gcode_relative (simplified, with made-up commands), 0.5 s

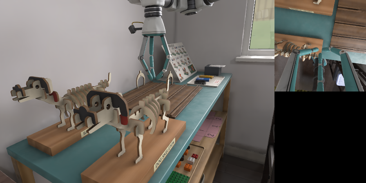R 445 -208 195, 1 2 -100, -79 -62 -2, 14, tips 0 -13 200, 11 7 199, -11 7 199. Base. Camera 471 459 342, 6 -95 -29, -100 -4 -5

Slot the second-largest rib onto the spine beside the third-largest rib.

G91 G1 X-29.1 Y-116.4 Z-10.7 A-0.2 B0.2 C-15.8 S14.0
